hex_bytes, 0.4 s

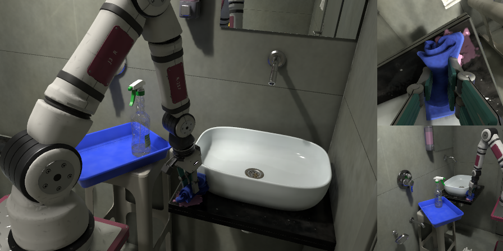R 38 606 837, 19 96 18, -68 0 73, 18. Camera 1382, 2 43 90, 100 -5 0

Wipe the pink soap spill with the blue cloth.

8687E09567F58077DEEA1
